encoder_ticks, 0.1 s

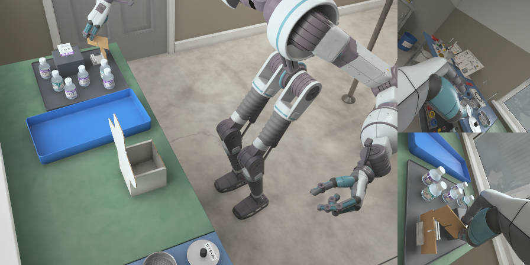R joints 15 112 -26 116 31 -3 32, 594 -539 135, 35 -26 -90, 71 70 7, 0, tips 22 49 153, 29 67 154, 5 67 154. L joints -32 14 61 126 110 -20 24, 295 653 207, 92 -34 -18, -36 -93 -6, 20, tips 22 -30 153, 23 -86 155, 9 -54 93. Torso joints 466. Base. Camera 1002 1073 1234, -36 -58 -73, -87 48 5
2218,3321,1748,3372,2404,2016,2409,0,22,49,153,29,67,154,5,67,154,1679,2209,2746,3483,3296,1824,2324,20,22,-30,153,23,-86,155,9,-54,93,466,0,0,2048

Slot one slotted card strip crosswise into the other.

2165,3360,1759,3340,2379,2142,2384,0,23,60,148,29,59,151,6,63,152,1679,2209,2746,3482,3296,1823,2323,20,22,-30,154,23,-86,155,8,-54,94,466,0,0,2048
